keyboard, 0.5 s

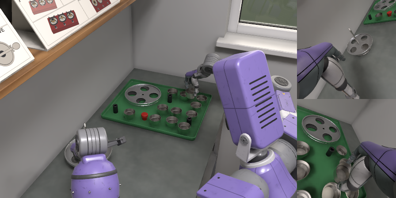R 205 848 1309, 0 100 1, -50 -1 87, 32, tips 15 14 125, 15 77 125, 6 44 64, -10 41 57. L -183 726 688, 0 100 0, 51 0 -86, 66, tips 15 9 124, 15 -101 125, 6 -44 74, -10 -40 66. Base. Camera 952, 0 57 82, 100 0 0

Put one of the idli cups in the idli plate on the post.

R> d33 r1 w4 x15 middle 0 1 -1
